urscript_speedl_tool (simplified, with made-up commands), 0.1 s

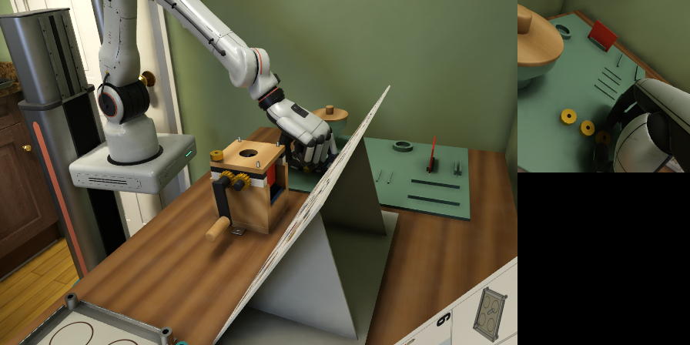R 97 455 867, 0 100 0, 91 0 -41, 9, tips 24 45 154, 25 86 156, 9 64 89, -15 60 80, -31 59 72. Base. Camera 463, -3 46 89, 100 6 0

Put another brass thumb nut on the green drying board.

speedl(in_tool([0.000, 0.000, 0.000, 0.00, 0.00, 0.00]), a=5)
rq_move(240)
set_thumb([0.000, -0.035, 0.015])
set_index([-0.001, 0.031, 0.010])
set_middle([0.000, 0.000, 0.000])
set_ring([0.000, 0.000, 0.000])
set_little([0.000, 0.000, 0.000])
set_base([0.000, 0.000, 0.00])
